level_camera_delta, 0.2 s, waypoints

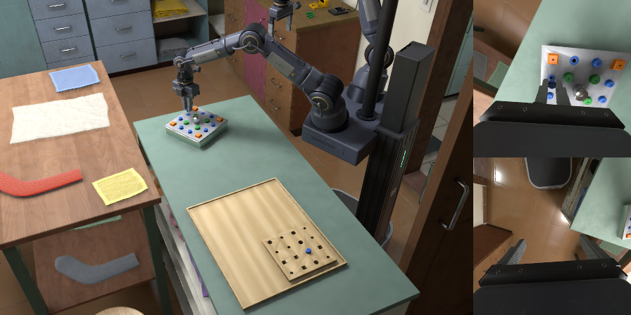R 186 849 1892, 0 100 0, -67 0 -74, 110. L -215 1076 1645, 0 100 0, 80 0 -60, 15. Base. Camera 1157, 0 64 77, 100 1 0

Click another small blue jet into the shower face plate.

R500500500 L498509501500500501485 B500500500
